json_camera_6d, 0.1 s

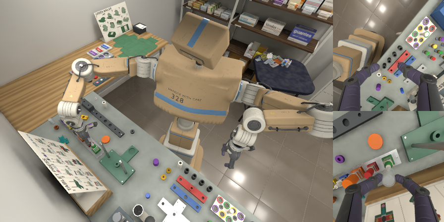R -466 174 1005, -4 60 80, 43 73 -53, 21, tips 0 -19 146, 0 19 146. L 285 233 815, -4 61 79, 4 80 -60, 37, tips 0 27 146, 0 -27 147. Base. Camera 1081, 4 -60 -80
{"right": {"position": [-0.466, 0.174, 1.005], "rotation": [0.904, -0.320, 0.283, 0.426, 0.733, -0.530], "gripper": 0.021, "thumb": [0.000, -0.019, 0.146], "index": [0.000, 0.019, 0.146]}, "left": {"position": [0.285, 0.233, 0.815], "rotation": [0.998, -0.010, 0.055, 0.041, 0.795, -0.605], "gripper": 0.037, "thumb": [0.000, 0.027, 0.146], "index": [0.000, -0.027, 0.147]}, "base": [0.000, 0.000, 0.000]}

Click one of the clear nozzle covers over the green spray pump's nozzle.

{"right": {"position": [-0.465, 0.180, 1.017], "rotation": [0.904, -0.320, 0.284, 0.426, 0.734, -0.529], "gripper": 0.006, "thumb": [0.000, -0.010, 0.143], "index": [0.000, 0.005, 0.142]}, "left": {"position": [0.285, 0.233, 0.815], "rotation": [0.998, -0.010, 0.056, 0.042, 0.795, -0.605], "gripper": 0.037, "thumb": [0.000, 0.027, 0.146], "index": [0.000, -0.027, 0.147]}, "base": [0.000, 0.000, 0.000]}
